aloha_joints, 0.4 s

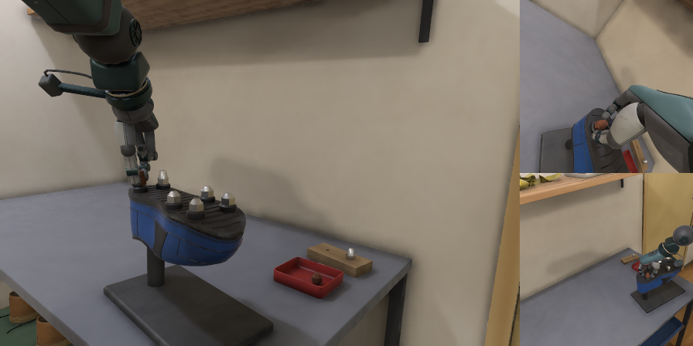R joints -55 1 107 33 -4, 346 426 211, 6 1 -100, 53 85 4, 15, tips 15 26 124, 15 68 126, 6 43 73. Torso joints 468. Base. Camera 209 -186 328, 51 84 -17, 86 -51 4
[-0.954, 0.016, 1.869, 0.570, -0.073, 0.15, 0.015, 0.026, 0.124, 0.015, 0.068, 0.126, 0.006, 0.043, 0.073, 0.468, 0.000, 0.000, 0.000]

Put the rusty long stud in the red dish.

[-0.912, -0.101, 2.134, 0.201, 0.638, 0.15, 0.015, 0.026, 0.124, 0.015, 0.067, 0.126, 0.006, 0.043, 0.074, 0.468, 0.000, 0.000, 0.000]
